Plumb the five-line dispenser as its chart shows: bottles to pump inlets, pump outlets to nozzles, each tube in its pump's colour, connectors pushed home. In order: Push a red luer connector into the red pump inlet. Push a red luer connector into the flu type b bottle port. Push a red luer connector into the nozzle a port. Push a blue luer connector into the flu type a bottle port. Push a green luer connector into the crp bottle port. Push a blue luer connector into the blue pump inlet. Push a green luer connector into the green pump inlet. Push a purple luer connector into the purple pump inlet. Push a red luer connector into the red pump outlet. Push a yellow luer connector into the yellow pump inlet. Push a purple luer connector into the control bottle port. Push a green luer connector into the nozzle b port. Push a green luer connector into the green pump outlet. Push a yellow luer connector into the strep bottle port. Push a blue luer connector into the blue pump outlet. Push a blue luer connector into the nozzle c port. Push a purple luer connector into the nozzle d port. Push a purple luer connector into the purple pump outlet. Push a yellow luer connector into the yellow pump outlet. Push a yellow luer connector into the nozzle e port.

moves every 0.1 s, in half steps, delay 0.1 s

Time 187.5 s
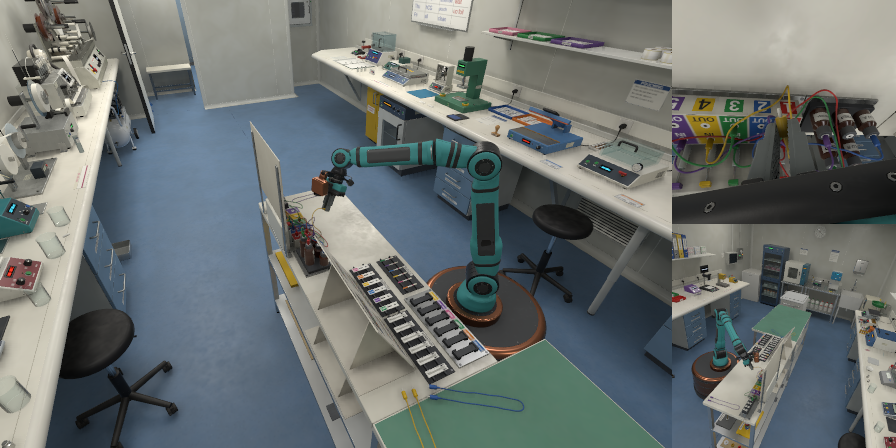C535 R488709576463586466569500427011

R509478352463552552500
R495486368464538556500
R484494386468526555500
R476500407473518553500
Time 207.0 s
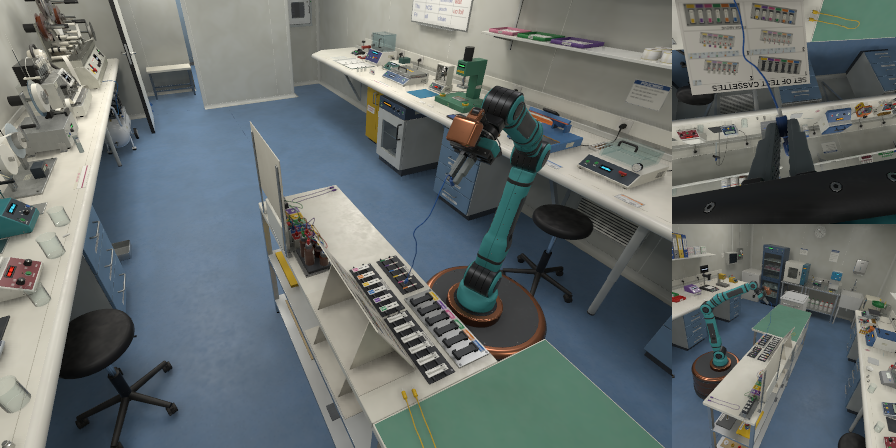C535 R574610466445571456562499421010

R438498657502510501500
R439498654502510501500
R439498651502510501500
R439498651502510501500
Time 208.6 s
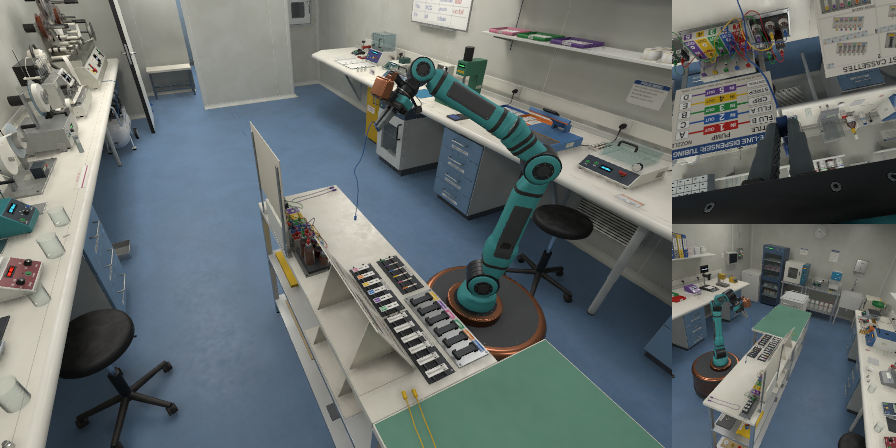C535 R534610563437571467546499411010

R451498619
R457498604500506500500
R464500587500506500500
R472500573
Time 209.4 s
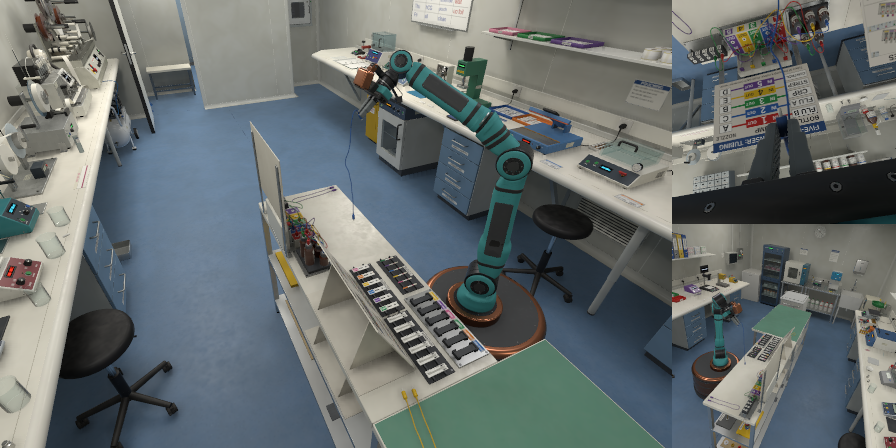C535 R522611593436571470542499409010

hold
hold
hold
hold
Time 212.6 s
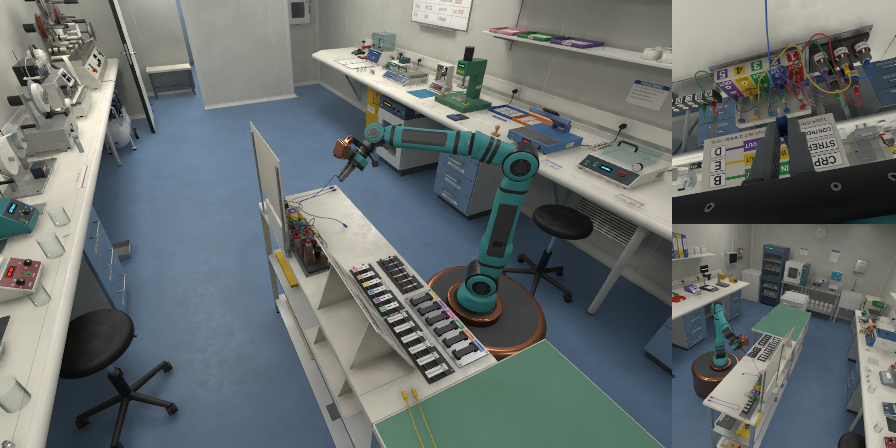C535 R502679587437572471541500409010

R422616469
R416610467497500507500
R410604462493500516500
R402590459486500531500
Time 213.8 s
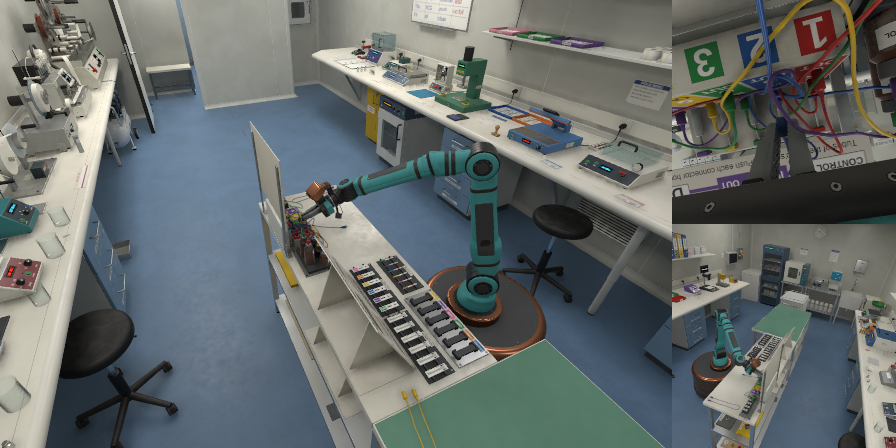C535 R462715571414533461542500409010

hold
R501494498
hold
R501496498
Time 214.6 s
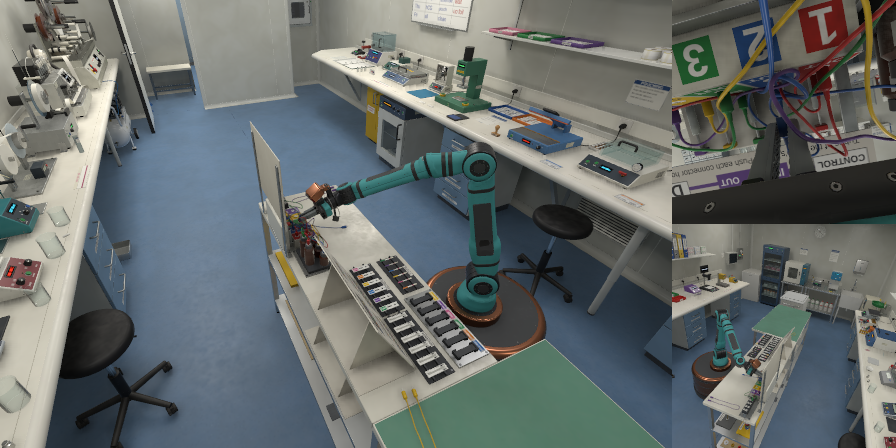C535 R460715571413528461541500409010

R520512518
R520526518
R513534506
R503536493
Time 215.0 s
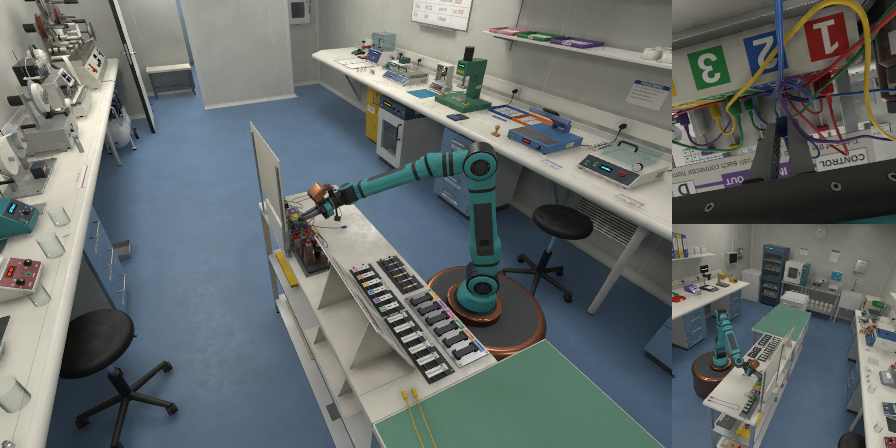C535 R462717573413528460541500409010

R493526473
R487514457
R487500457
R490492465
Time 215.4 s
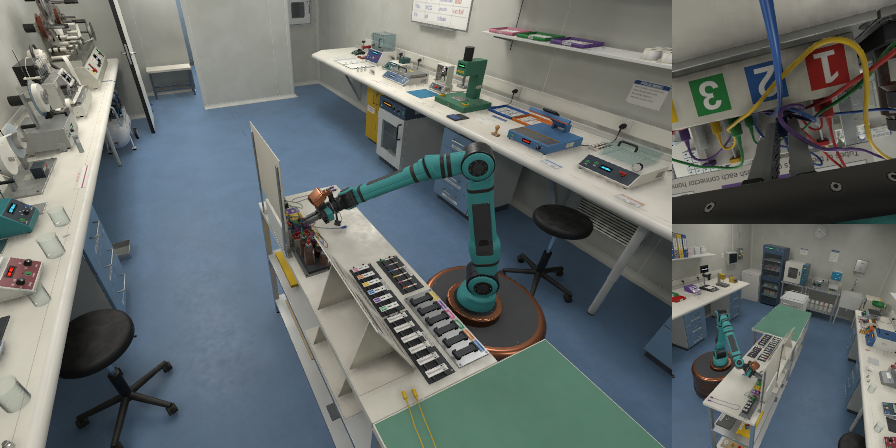C535 R462722571413528461541500409010

R500490491
R510492517
R515494531
R515496531
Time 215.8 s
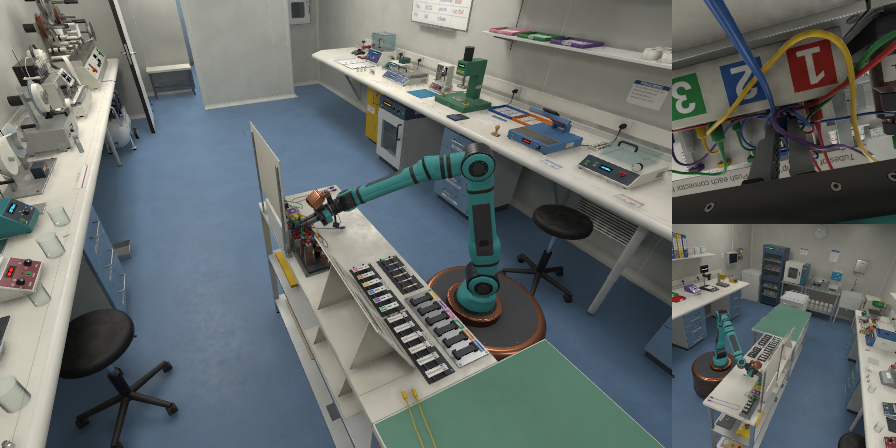C535 R461721568413528461541500409010

R511496520
hold
hold
hold
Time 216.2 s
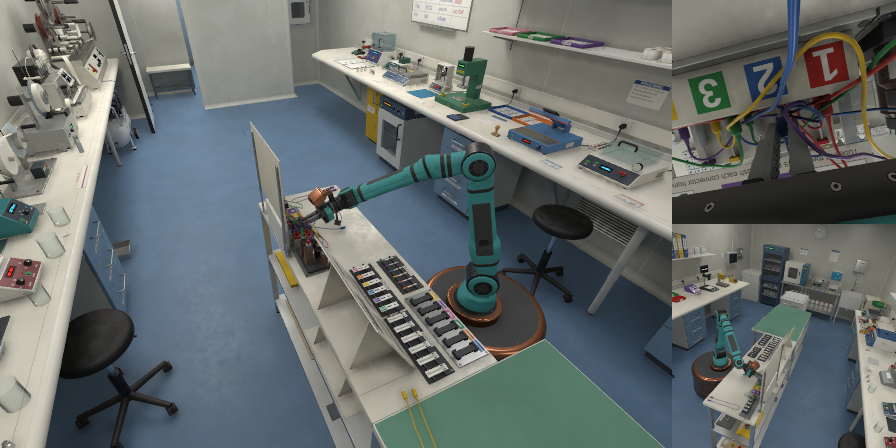C535 R462721572413528460541500409010

hold
R502502501
R501506503
R501514503
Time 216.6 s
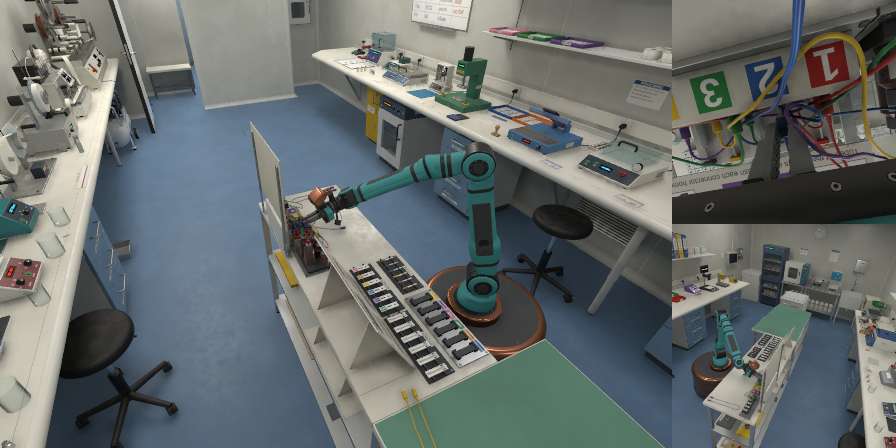C535 R462721572413528461541500409010

R502518501
R503520499
R502524501
R502522501
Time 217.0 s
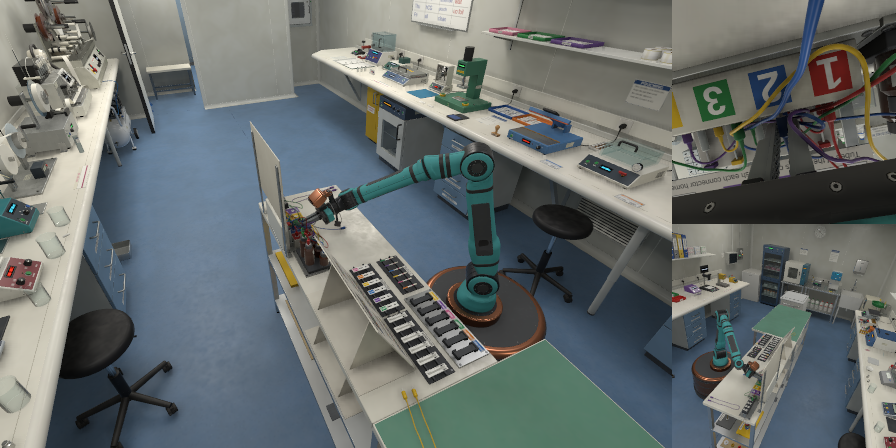C535 R462723572412527460541500409010

hold
R502506501
R503496499
R503494499
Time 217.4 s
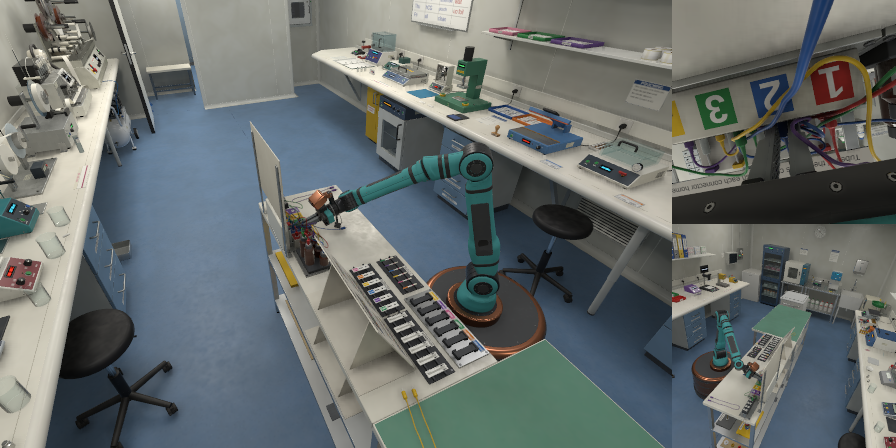C535 R462724572412527460541500409010

hold
hold
hold
hold
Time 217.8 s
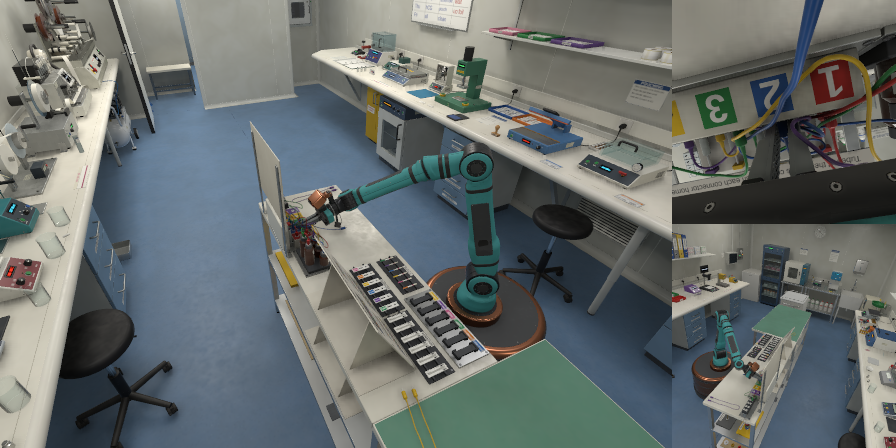C535 R462724572413528460541500409010

R502494501499500502510
hold
hold
R503498499
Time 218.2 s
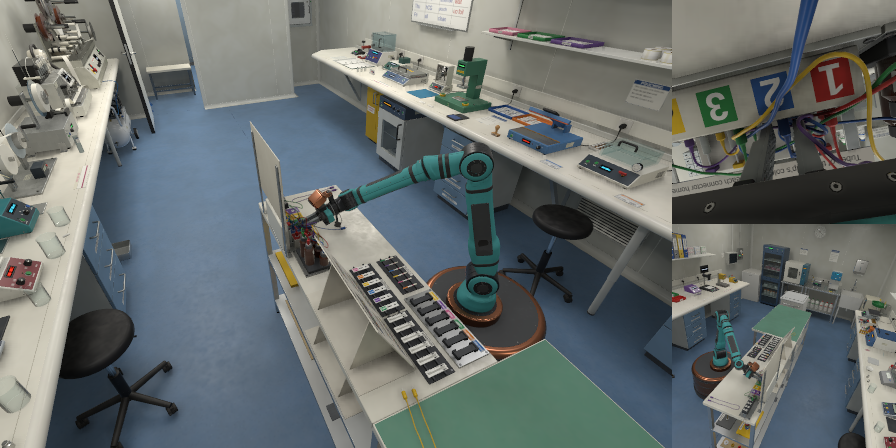C535 R462724573413528460541500409020

R504496500
R519486506
R539472515501500498500
R568456529504500491500
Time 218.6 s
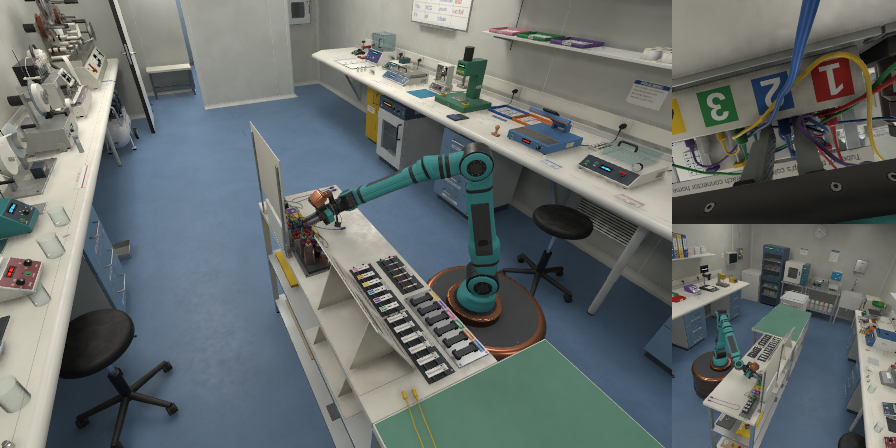C535 R463724573413528460541500409020

R593444537509500480500
R604442542515500467500
R606446543520500456500
R605450545526500448500
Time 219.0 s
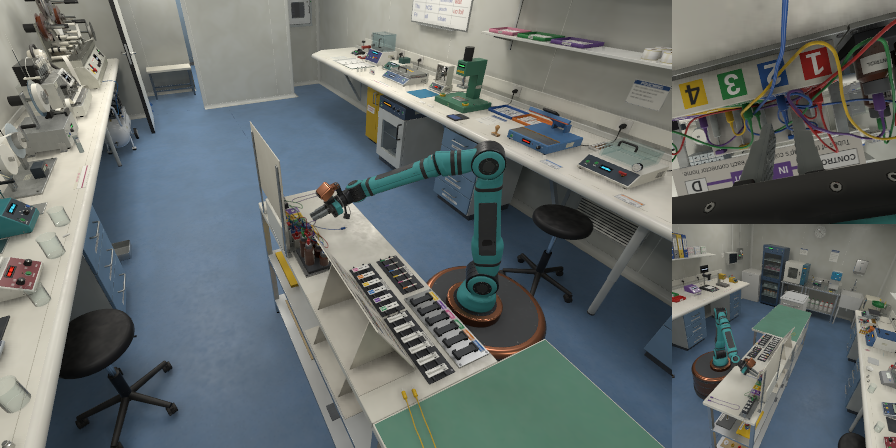C535 R474717578415536461542499409020

R608452547528500443500
R613450552530502439504
R618448554530502435500
R622448556532502431500
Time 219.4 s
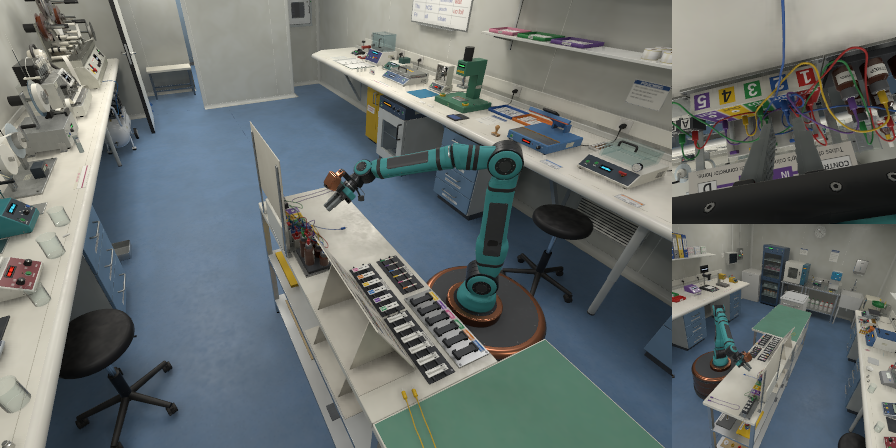C535 R490710584429562467542500409024

R622448556532502431500
R615450552529502436500
R596456544524502447500
R573466533518502460500
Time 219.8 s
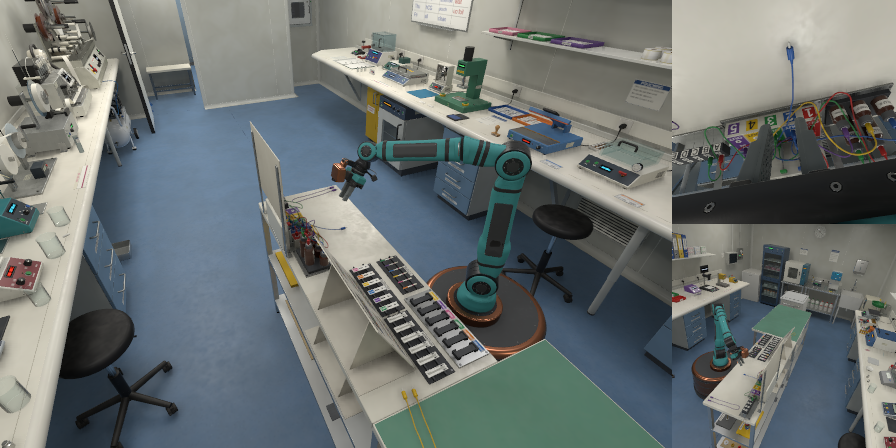C535 R508702593455587479541500409024

R544478520511500474500
hold
hold
hold
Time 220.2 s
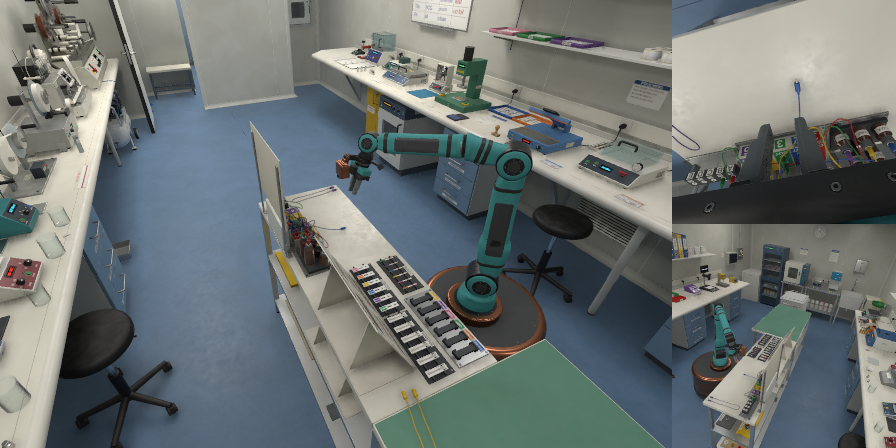C535 R517698597471595487541500409024

hold
R494518489506500487500
R484542477511500474500
R471572461519502458500
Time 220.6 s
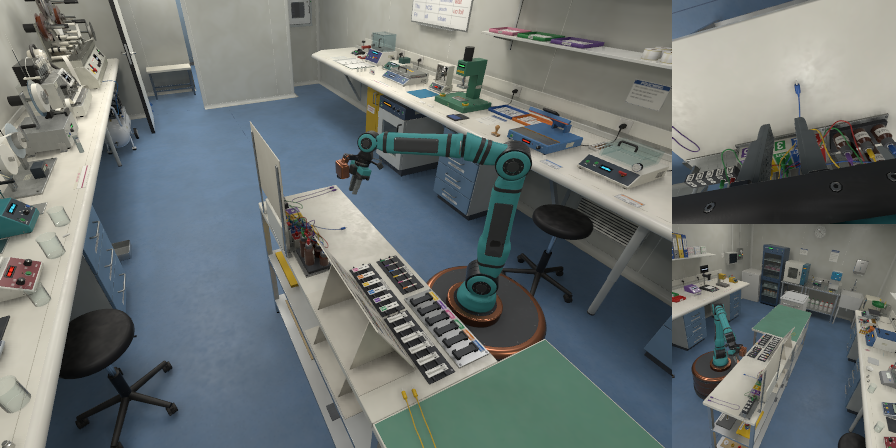C535 R517698597472595487541500409024

R463592451524502447500
R458602446527502440500
R460602447528502440500
R465588454525502448500
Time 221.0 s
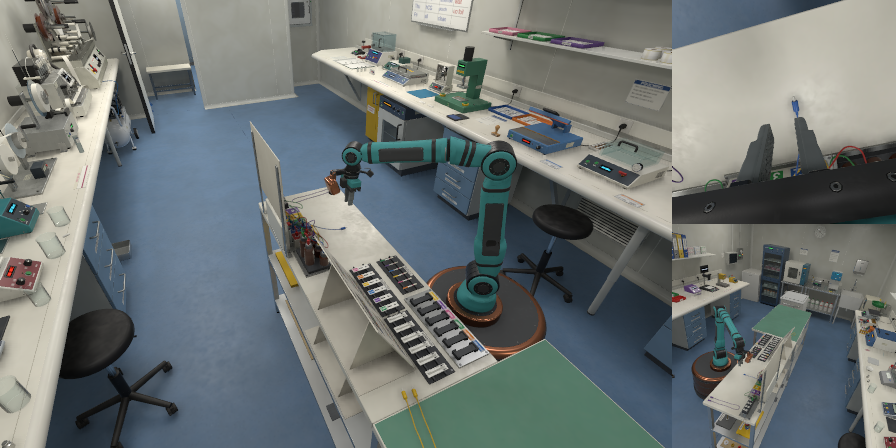C535 R512711591497600498540499408024

R475566463519502460500
R486538477511500474500
R495518487
hold
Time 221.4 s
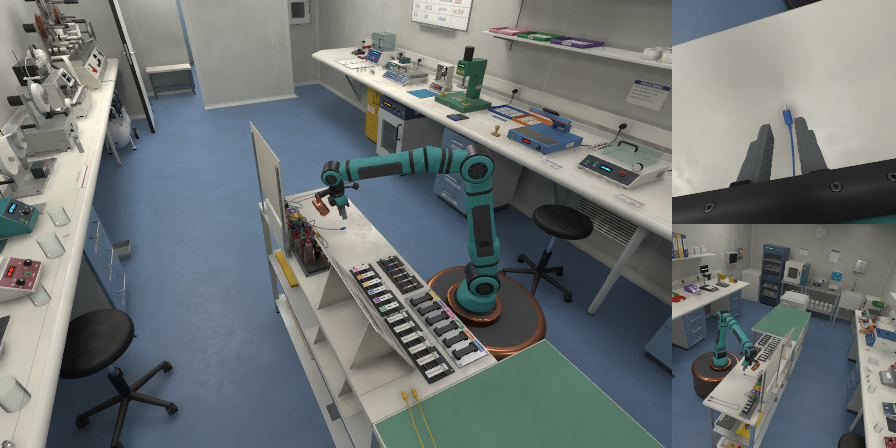C535 R507724584521597509539500408024

hold
hold
hold
hold
R502520501
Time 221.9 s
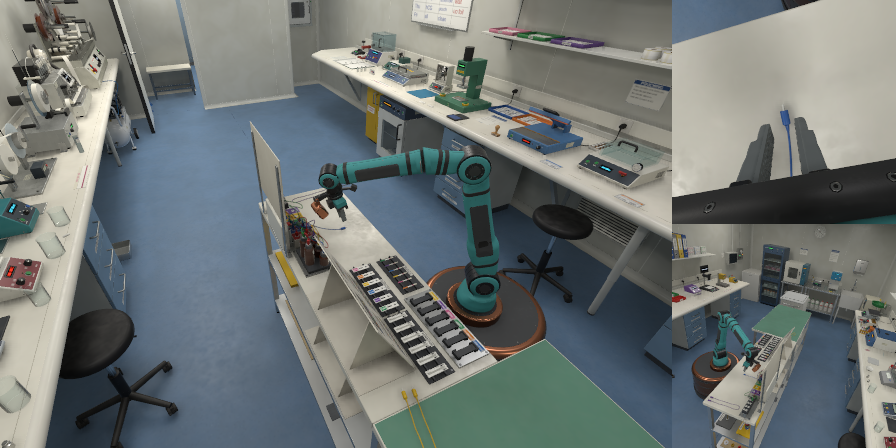C535 R507725584524597510540500408024

R500544500500502500500
R500568500
R500574500
R503564499
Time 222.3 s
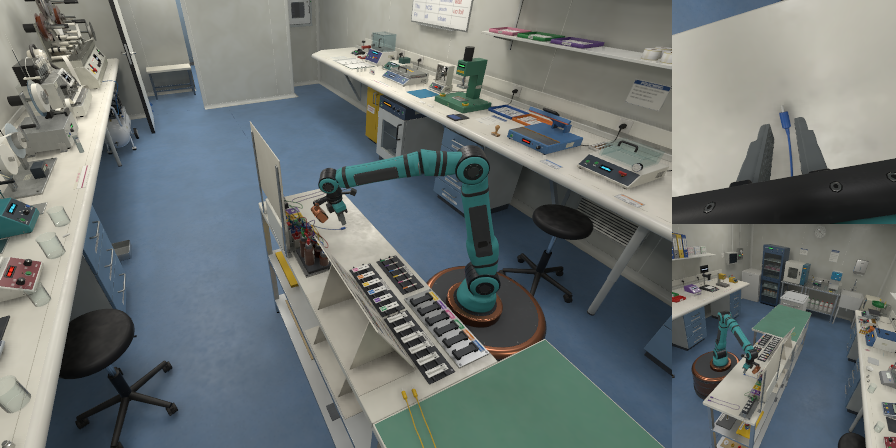C535 R506731584524597510539500408024

R503548499
R503528499
hold
hold
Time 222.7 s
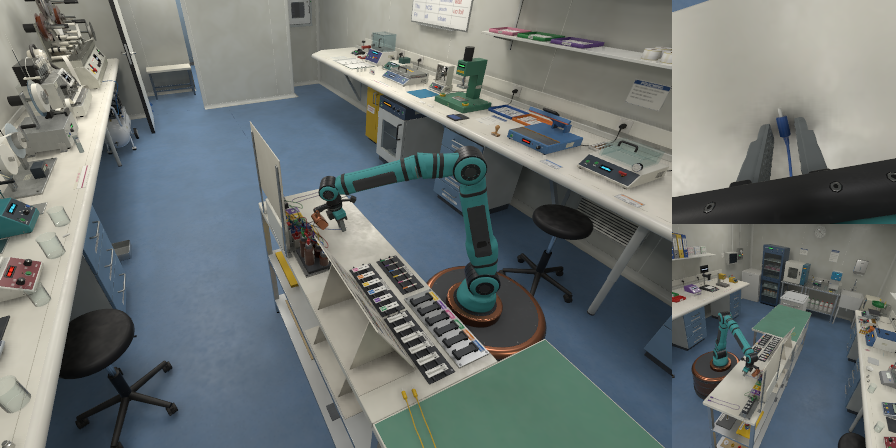C535 R507739584524597510539500408024

hold
R501498498500500500476
hold
hold
R503498499
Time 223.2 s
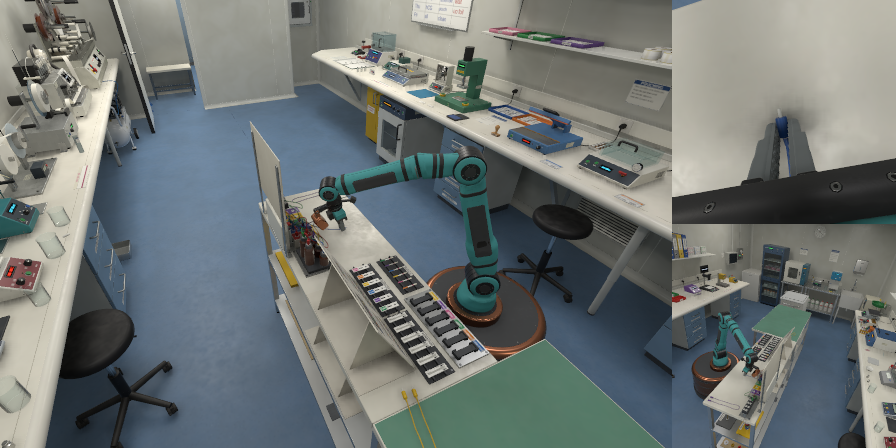C535 R506740584524597510539500408011

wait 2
R503480499
R499458502499500502500
R490430509497500507500
R477412523494500515500
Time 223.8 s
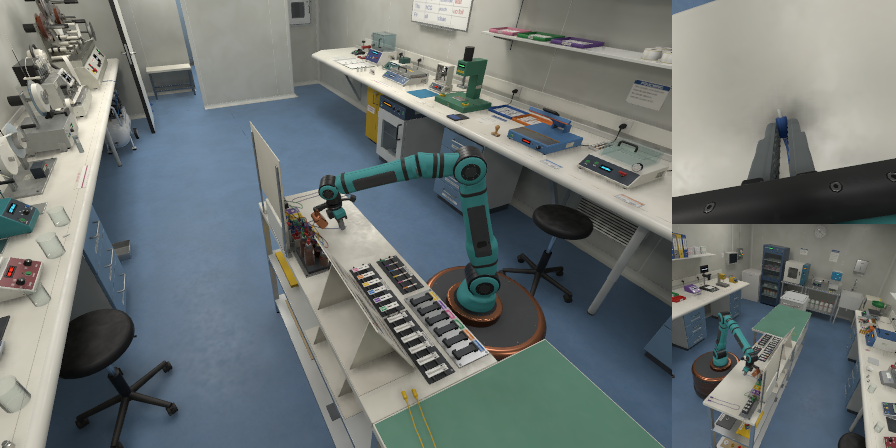C535 R506737584524597510539500408010

R451414545488500528500
R427426565483500541500
R408440581479498550500
R400450588479498556500
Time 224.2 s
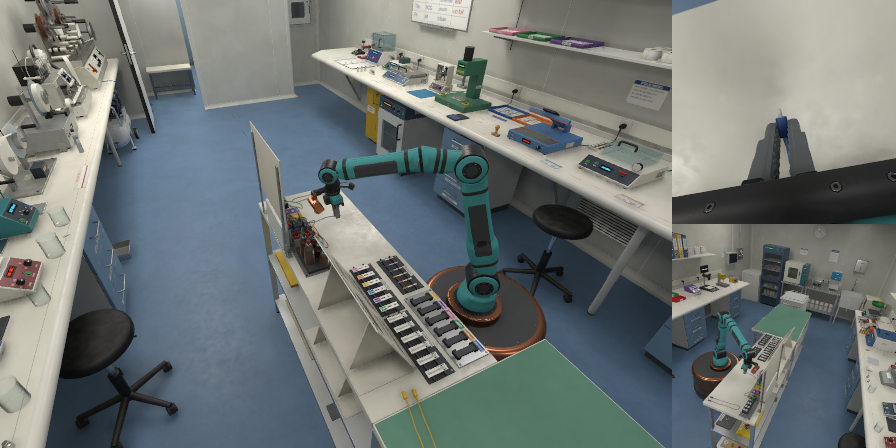C535 R498725591510599503539499408010

R397452591478498558500
R395452592477500558500
R395452592477500560500
R395454592476500560500
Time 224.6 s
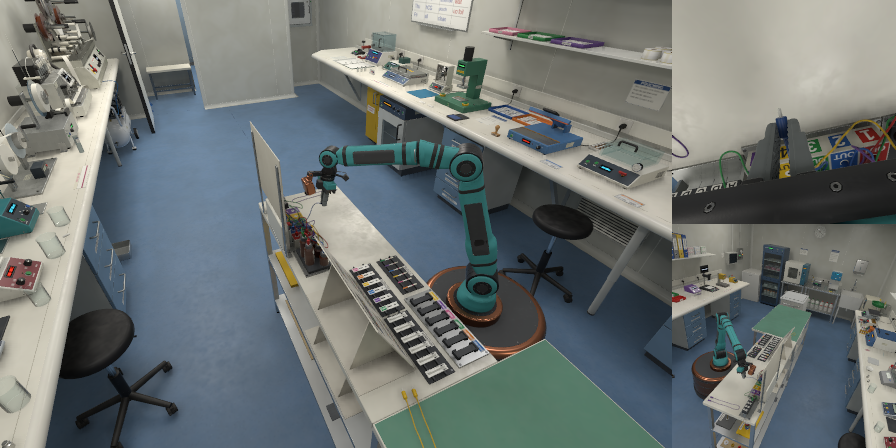C535 R482717605481598491540499408010

R391458590476500561500
R389460585475500563500
R379468576472500564500
R374476567471500566500
